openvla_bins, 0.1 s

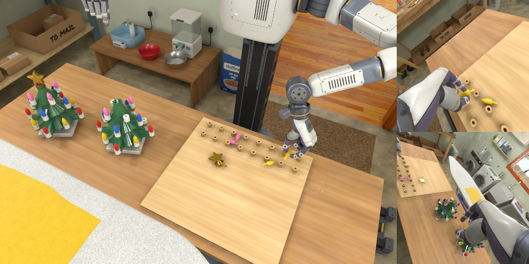R -298 -368 947, 0 67 74, 12 74 -67, 11, tips 15 29 124, 15 66 125, 7 44 75, -10 40 66, -21 39 60. L 309 69 980, -30 63 72, -74 -63 25, 4, tips 16 -33 124, 16 -59 125, 6 -44 64, -10 -42 58, -22 -41 52. Base. Camera 843, 0 -67 -74

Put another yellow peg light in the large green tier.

128 128 128 128 128 128 29 128 128 128 128 128 128 128 128 128 128 128 128 128 128 128 124 126 127 133 124 131 0 128 125 127 129 130 126 128 128 128 128 128 128 129 128 127 128 128 128
